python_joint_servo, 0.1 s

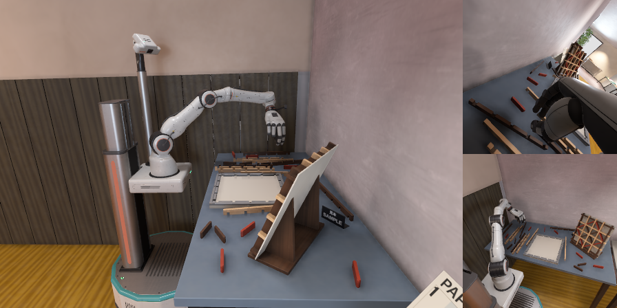R joints -27 45 53 -77 114 70, 727 172 152, 1 -7 -100, 21 -98 7, 17, tips 21 48 177, 34 86 178, 9 85 178, -14 57 94, -30 56 84. Torso joints 436. Base. Camera 504 -1375 554, -4 96 -29, 100 3 -3
arm.servo_j([-0.472, 0.792, 0.933, -1.338, 1.987, 1.217])
arm.gripper.move(0.017)
arm.move_thumb(0.021, 0.048, 0.177)
arm.move_index(0.034, 0.086, 0.178)
arm.move_middle(0.009, 0.085, 0.178)
arm.move_ring(-0.014, 0.057, 0.094)
arm.move_little(-0.030, 0.056, 0.084)
torso.move(0.436)
base.move(0.000, 0.000, 0.000)

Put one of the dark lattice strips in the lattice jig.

arm.servo_j([-0.473, 0.791, 0.925, -1.345, 1.999, 1.206])
torso.move(0.412)
